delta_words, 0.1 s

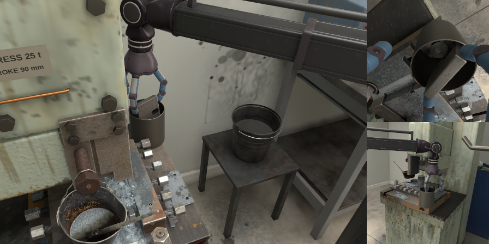R -102 504 720, -4 100 -4, 76 1 -65, 93, tips 0 -58 147, 44 28 147, -45 28 147. Camera 636, 2 63 78, 100 -4 0

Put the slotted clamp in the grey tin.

R right 0 tipaway 0 close 10t500500500i493499499m508498500
